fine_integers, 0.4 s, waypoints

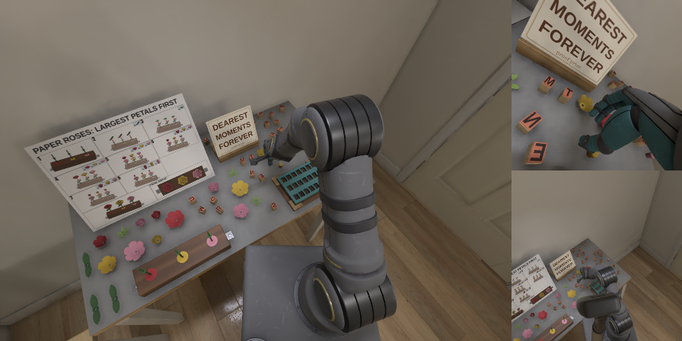R 502 120 54, -1 0 -100, 99 13 -1, 31, tips 12 17 105, 20 61 105, 5 61 106. Base. Head 1 57. Camera 9 160 738, 54 1 -84, 1 -100 0
50231,12017,5396,-20735,-23548,73,3081,1232,1733,10461,1970,6065,10508,544,6083,10550,0,0,0,143,9990

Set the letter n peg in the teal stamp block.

45720,17475,5454,-21166,-23167,65,3092,1225,1707,10464,1964,6059,10589,541,6088,10555,1,0,0,143,9988
